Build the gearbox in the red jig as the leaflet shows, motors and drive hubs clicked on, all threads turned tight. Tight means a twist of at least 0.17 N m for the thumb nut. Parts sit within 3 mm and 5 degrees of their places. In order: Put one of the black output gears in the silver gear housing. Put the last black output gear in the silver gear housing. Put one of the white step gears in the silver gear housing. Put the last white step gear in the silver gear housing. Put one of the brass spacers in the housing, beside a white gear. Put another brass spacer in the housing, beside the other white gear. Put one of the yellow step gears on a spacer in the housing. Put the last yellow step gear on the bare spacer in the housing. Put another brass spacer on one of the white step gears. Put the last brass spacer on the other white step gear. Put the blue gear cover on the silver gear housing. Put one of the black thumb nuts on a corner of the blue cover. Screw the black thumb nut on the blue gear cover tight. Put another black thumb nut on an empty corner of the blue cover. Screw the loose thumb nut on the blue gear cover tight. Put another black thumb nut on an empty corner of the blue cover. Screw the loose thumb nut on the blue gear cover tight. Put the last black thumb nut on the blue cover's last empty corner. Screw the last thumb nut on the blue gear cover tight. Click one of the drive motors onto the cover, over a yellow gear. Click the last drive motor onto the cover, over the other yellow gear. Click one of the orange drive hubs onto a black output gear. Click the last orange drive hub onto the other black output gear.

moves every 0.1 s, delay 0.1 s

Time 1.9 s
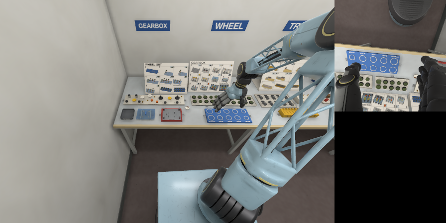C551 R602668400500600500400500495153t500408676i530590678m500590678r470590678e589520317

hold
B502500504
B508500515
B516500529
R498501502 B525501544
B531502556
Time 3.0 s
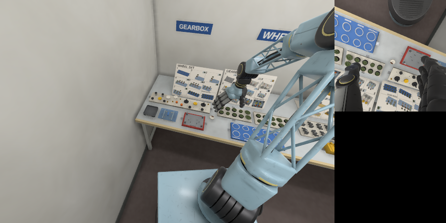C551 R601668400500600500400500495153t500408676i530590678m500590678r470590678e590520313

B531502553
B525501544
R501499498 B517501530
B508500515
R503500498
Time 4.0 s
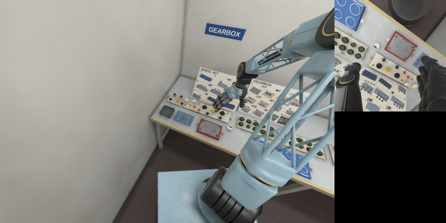C551 R602668400500600500400500495153t500408676i530590678m500590678r470590678e589520317

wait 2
Ri500504498r500504498
Ri500515493r500515493
Ri500524487r500524487
Ri500528483r500528483
Ri500522484r500522484
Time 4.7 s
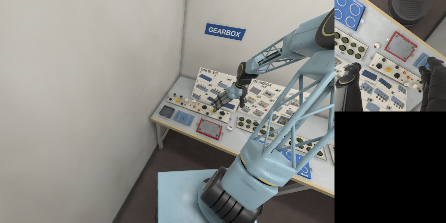C551 R602668400500600500400500495153t500408676i530607670m500590678r470607670e589520317

hold
hold
Ri500503497r500505496
Rt500501500m500499500r500504496
R502503503t500504500i500504496m500496500
R503507507t500508500m500492500r500501499
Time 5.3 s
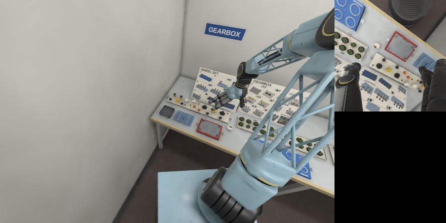C551 R602668400500600500400500495153t500408676i530620661m500590678r470624658e589520317

R506513512500500501500t500510500m500490500
R508517516t500511500m500490500
R509519518500499501500t500509499m500490499
R509519518500499501500t500508499m500490499
R509518518t500506499m500489499
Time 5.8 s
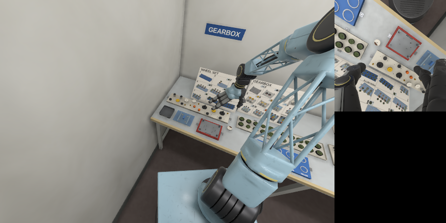C551 R605675406499600500400499494132t500421676i530620661m500576679r470625657e594526324

R509518518500500501500t500506500m500489500
R509519518t500507500m500489500
R509519519501500501500t500508500m500489500
R509519519501499501500t500509500m500489500
R509519518t500509500m500488500
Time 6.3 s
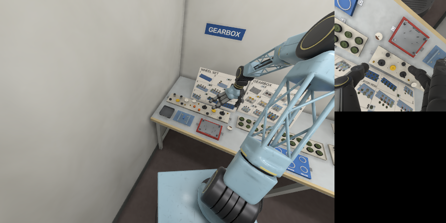C551 R610685417496600500400496494104t500431676i530620661m500558678r470625657e600536333

R509519518500500501500t500509500m500488497
R509518518500500501500t500509500m500488492
R509519517t500509500m500488487
R508520515501499501500t500509500m500489485
R506521514t500509500m500490490
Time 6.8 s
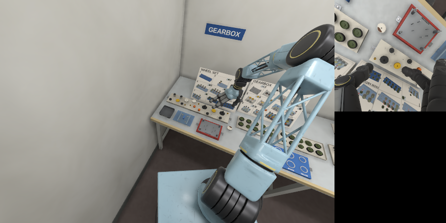C551 R614694425495600499400495493075t500442676i530620661m500540670r470625657e606547342

R506521512t500510496m500490495
R505521510t500511491m500490499
R504522508500500500500t500511486m500494499
R503522506t500511485m500495500
R502522505t500510489
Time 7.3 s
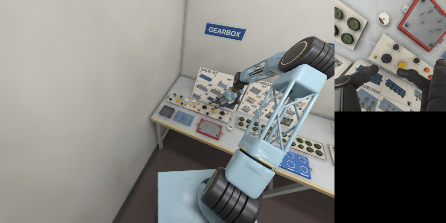C551 R617706431494600499401493492043t500459666i530620661m500525660r470625657e610557348

R501521504t500509494m500498500
R501521502t500507499
R501519501t500506501
R501516501t500505501
R500511500t500503500i500504496m500498499r500499501
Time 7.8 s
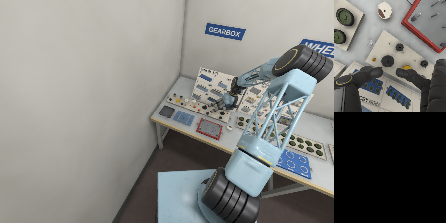C551 R618717433494600499401493492029t500471658i530620661m500523660r470625657e611565353

R500507500t500501500i500505496m500500499r500500499
R500503500r500500499
Rt500501500i500503497m500501501r500501499
R499500499500500501500t500502500i500504496
R500499500
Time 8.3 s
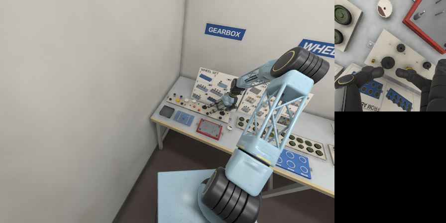C551 R618719433494600499401494492027t500473658i530621660m500523660r470625656e612567354

hold
R500500500i500504496m500498500
R500505500t500504500i500504496m500495500
R501510500501500500500t500505500m500494500
R501514500m500494500
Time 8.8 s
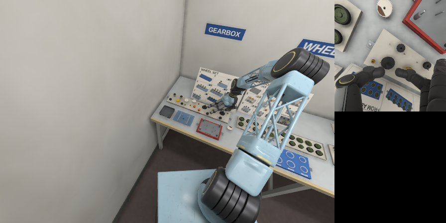C551 R618720433493600499401493492022t500476658i530620661m500521661r470625656e613568354

R501515500t500504500m500494500
R500512500500500499500t500503500m500494500
R500508500t500503500m500494500
R500503500t500504499m500494499
Rt500504499m500494499
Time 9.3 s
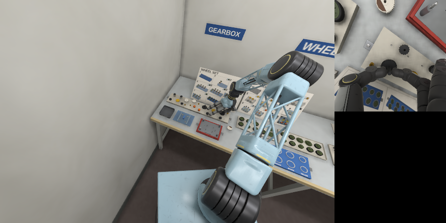C551 R619726433494600500401494492008t500481658i530620661m500512661r470625656e613572356

Rt500500499m500498499
Rt500502498i500503497m500496497r500497503
Rt500504497i500499501m500492495r500493506
R500500500t500506497i500495504m500491495r500493506
Ri500493505r500492506
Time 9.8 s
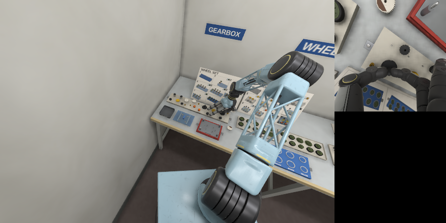C551 R619726433494600500401494492005t500482657i530618663m500510659r470621660e613572356

Ri500493505m500491496r500492506
R500496500t500506498i500493505r500492506
R499490500i500492505r500492505
R496481496500499500500r500492505
R490475490500498500500r500492505
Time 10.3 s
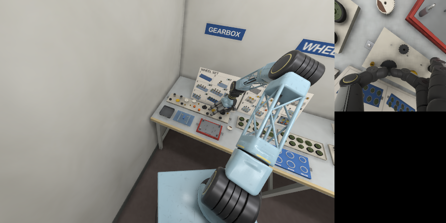C551 R618724433494600500401494492004t500483657i530607671m500510660r470609669e613571356

R479477480500497500500i500495502m500491495r500492505
R469485470500495500500i500495502r500492505
R461494463499493501500i500495503
R458498459499493501500i500494503
R457499458499493500500
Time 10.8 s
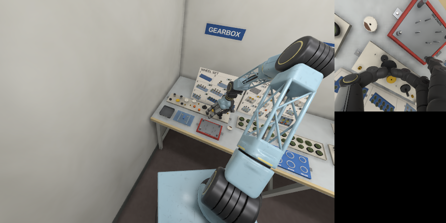C551 R605716420493600500402493484004t500483658i530600674m500510660r470599675e608557350

R457499457500493500500i500498501
R456499458500492501500i500498501r500500499
R458500459499492501500
R462501464499494500500
R468502470499495500500i500499500r500497501
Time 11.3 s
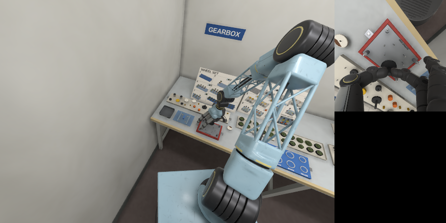C551 R582716398494600499404494471004t500483658i530595676m500510660r470598675e597546347

R478503479499496501500
R487505486
R494506493
R498505498
R500503500500499500500
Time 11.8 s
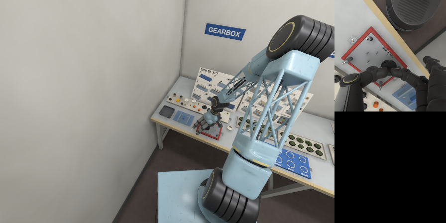C551 R574718390493600498406493467004t500483658i530595676m500510660r470595676e591543348

hold
hold
hold
R500503501
R499507502
R499510502
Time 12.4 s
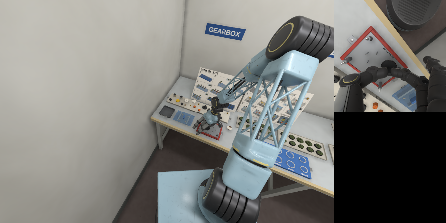C551 R574719390493600498406493466004t500483658i530595676m500510660r470595676e591544349

R500511501
R500511500
R500511499
R500508500
R500505500
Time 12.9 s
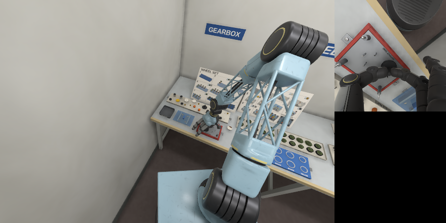C551 R574725390493600498406493466003t500483658i530595676m500510660r470595676e591548353

hold
hold
hold
R500501499t500504498m500493496
Rt500501500m500497499
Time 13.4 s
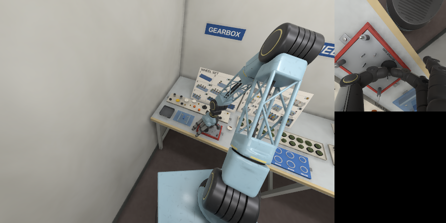C551 R574726391493600498406493466003t500483658i530595676m500510660r470595676e590549353

Rt500499500m500500501
Rm500501500
Rt500499500
R500500500t500499500m500501499
R500495500t500497499m500503499
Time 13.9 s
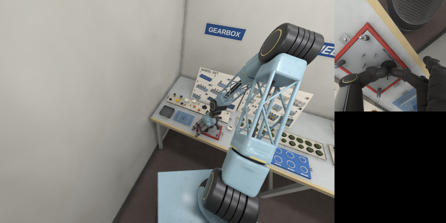C551 R574726390493600498406493466007t500482658i530595676m500511660r470595676e590549354

R500488501t500492500i500510495m500509499r500510495
R501481503500499500500t500490500i500517491m500512499r500519489
R501478507500497500500t500493500i500520488m500509500r500520488
R503482520500489500500t500497500i500516489r500519487
R505489535500481500500t500501500i500514489r500513491
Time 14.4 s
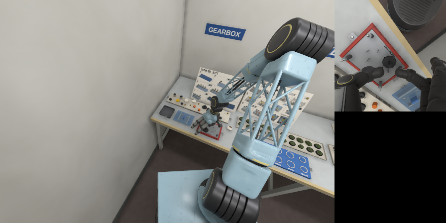C551 R574719392494600498407493463026t500473658i530612667m500522659r470613666e591545349

R507496550500474500500i500510492r500508493
R508499558500469500500i500507495r500504496
R509500563500467500500r500502498e518534518
R509501564500466500500i500501499
R508501563501467500500
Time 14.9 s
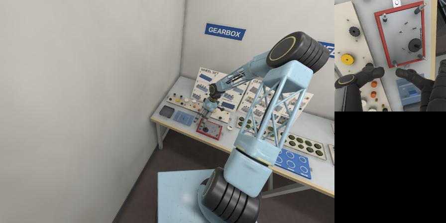C551 R578717420495600494437493422026t500474658i530625657m500523660r470624657e601556353

R508501560501468500500
R507501553501472500500i500501499
R505502544501477500500
R503503531502484499500
R502504519502490499500
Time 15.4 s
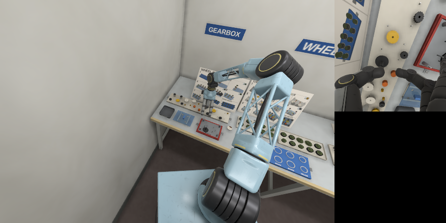C551 R582717446498600492483492402026t500474658i530625657m500523660r470624657e605576363

R501504510501494500500
R500504504
hold
R499500500
hold
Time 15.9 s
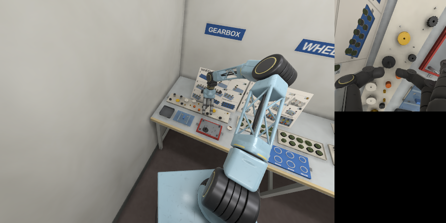C551 R582719450499600493490493401026t500474658i530625657m500523660r470624657e605581366

hold
R501506500500500499500t500502500m500499500
R501512499t500505500m500496500
R500517499
R501516499t500504500m500496500
R501513499t500503500m500496500
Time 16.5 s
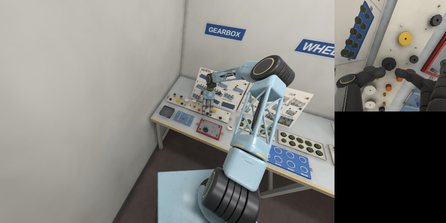C551 R583723450500600493490493401020t500477658i530625657m500520660r470624657e604583367

R501508499t500503500m500496500
R500503500t500503500m500496501
Rt500504500m500496501
Rt500504500m500496500
Rt500504500m500495500
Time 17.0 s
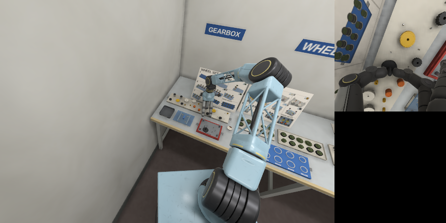C551 R583727450500600493490493401011t500481658i530625657m500515660r470624657e604585368

Rt500501500m500498500
Rt500501499i500499501m500497498r500499501
Rt500503497i500494505m500493495r500494505
R500499500t500505496i500493506m500491494r500493506
R500494499i500492506r500492506
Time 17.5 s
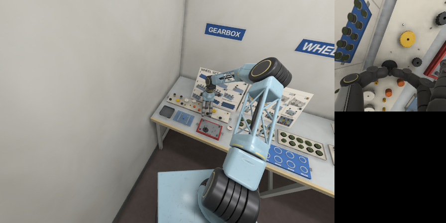C551 R583727450500600493490493401006t500483658i530623658m500512660r470623658e604585368

R500488498t500505497i500492506m500492496r500492506
R501479492501499500500t500505498i500492506r500492506
R501474483i500492505r500492505
R502478466500499500500i500492505r500492505
R502487451499498500500i500492505r500492505
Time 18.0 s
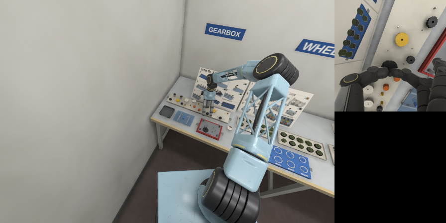C551 R583719447500600494491494401004t500484657i530611667m500511659r470611667e605577364

R504495442499497500500i500492505r500492505
R504498438i500492505r500492505
R503499437499498501500i500491504r500492504
R503499437499498501500
R503500437499497501500
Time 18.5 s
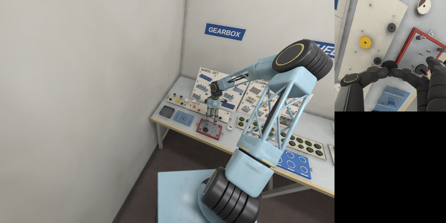C551 R585716418500600494494494400004t500485657i530599674m500511659r470599674e609560351

R503500438i500498501r500497501
R502501445499498500500
R502501455
R502504469499499500500
R501505481
